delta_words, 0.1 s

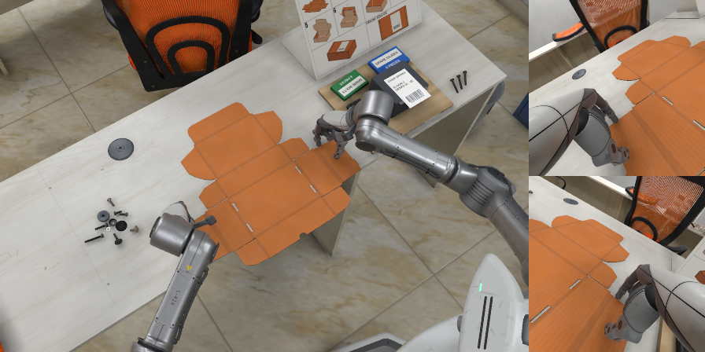R 162 1281 768, -5 97 -25, -67 15 73, 31, tips 13 18 134, 16 83 136, 7 47 80, -11 44 71. L -192 1280 525, 25 97 -4, 44 -15 -88, 31, tips 13 -18 134, 16 -83 135, 7 -47 81, -11 -44 72. Base. Camera 1302, -1 88 47, 100 1 0

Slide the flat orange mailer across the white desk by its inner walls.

R up 1 away 1 tipaway 0t500499500i500501500m500500500r501500500 L up 2 tipaway 0t500500500i500500500m500500500r501501500 B500500500
